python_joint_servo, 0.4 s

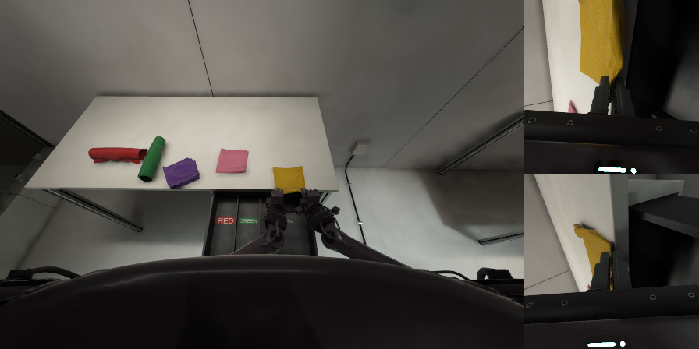R joints 0 38 -54 86 27 -16 -43, 494 -191 895, 85 12 -52, -52 1 -85, 4. L joints 4 -5 -56 61 41 -16 -69, 493 -74 893, 85 -12 -52, -52 0 -85, 7. Torso joints 944. Base. Head 0 58. Camera 122 -2 1641, 53 0 -85, 0 -100 0
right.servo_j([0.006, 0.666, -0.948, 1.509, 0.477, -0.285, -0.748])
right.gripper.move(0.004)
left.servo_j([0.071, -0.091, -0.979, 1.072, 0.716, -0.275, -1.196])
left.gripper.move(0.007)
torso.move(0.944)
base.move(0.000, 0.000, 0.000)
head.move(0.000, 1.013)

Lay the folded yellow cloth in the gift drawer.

right.servo_j([-0.029, 0.741, -0.935, 1.649, 0.478, -0.365, -0.766])
left.servo_j([0.030, -0.043, -0.996, 1.239, 0.751, -0.366, -1.269])
left.gripper.move(0.004)
head.move(0.000, 1.012)
